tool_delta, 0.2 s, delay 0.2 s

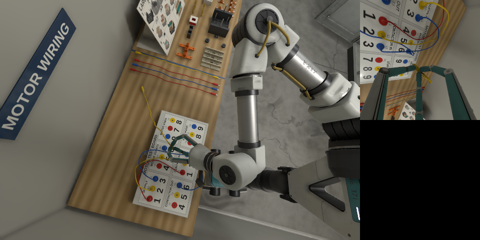R 44 647 54, -51 82 28, -72 -58 38, 10, tips 0 -20 199, 7 1 197, -7 1 196. Base. Camera 847, 11 96 24, 99 -12 0

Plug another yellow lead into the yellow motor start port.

R568471558484498504499t500500500i487499495m515499495 B500500500
